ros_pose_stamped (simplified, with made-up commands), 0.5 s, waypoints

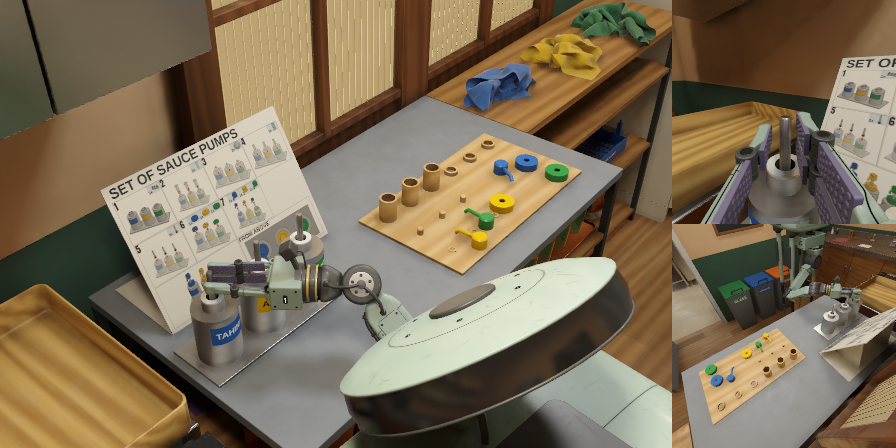R 776 -116 174, 70 71 1, 71 -70 0, 24. Base. Camera -123 386 1042, 61 -52 -60, -67 -75 -3
pose: {position: {x: 0.7756, y: -0.1155, z: 0.1740}, orientation: {x: -0.649, y: -0.271, z: -0.656, w: 0.273}}
gripper: {position: 0.0244}
base: {forward: 0.0000, left: 0.0000, turn_left: 0.000}

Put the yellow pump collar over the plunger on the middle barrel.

pose: {position: {x: 0.7240, y: -0.1358, z: 0.1858}, orientation: {x: -0.812, y: -0.341, z: -0.439, w: 0.179}}
gripper: {position: 0.0644}
base: {forward: 0.0001, left: -0.0001, turn_left: 0.000}
